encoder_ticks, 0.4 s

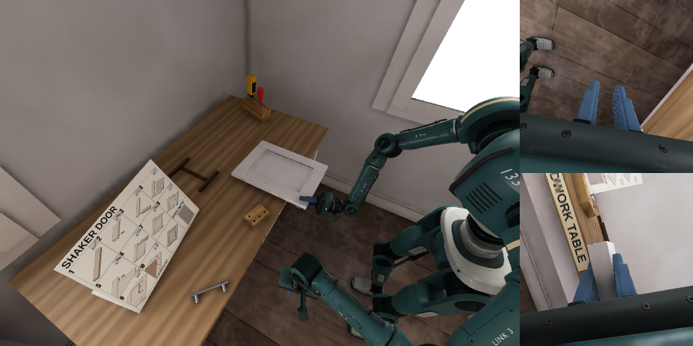R joints 49 14 -120 62 -51 -75 -124, 552 -82 830, 99 15 3, -2 -8 100, 19. L joints 50 47 -56 82 65 -88 -62, 504 318 907, 0 -2 -100, 100 0 0, 20. Torso joints 491. Base. Camera 557 567 1719, 18 -63 -75, -95 -30 2
2602,2209,686,2751,1473,1199,641,19,2614,2583,1414,2986,2782,1045,1338,20,491,0,0,2048

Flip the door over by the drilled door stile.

2670,2319,717,2961,1450,1122,736,0,2614,2584,1414,2989,2782,1044,1339,20,491,0,0,2048
